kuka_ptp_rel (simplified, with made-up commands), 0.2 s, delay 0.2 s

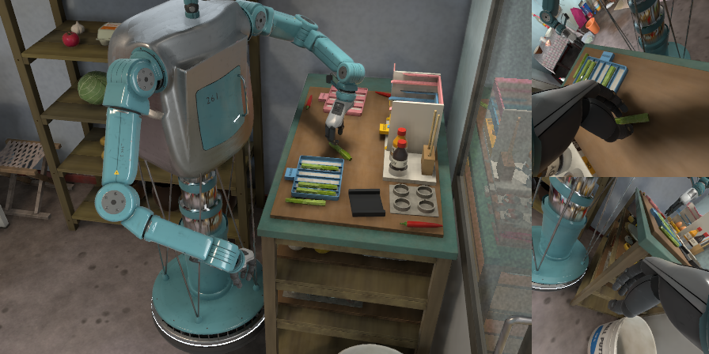R joints 18 39 -37 80 81 -65 -89, 351 -237 708, 0 0 -100, -10 100 0, 19, tips 15 30 124, 24 64 125, 6 64 126. L joints 6 66 -21 113 78 -74 -64, 320 360 851, 0 30 -95, 0 95 30, 25, tips 15 -27 124, 24 -67 126, 6 -67 125. Torso joints 348. Base. Camera 1021 -1059 1836, -46 66 -59, 83 56 -3

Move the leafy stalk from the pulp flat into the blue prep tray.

R: GRIP(19.3)
L: PTP_REL {A1 2.93, A2 -1.09, A3 -2.93, A4 -0.60, A5 -0.72, A6 -3.87, A7 -9.45}
L: GRIP(25.0)
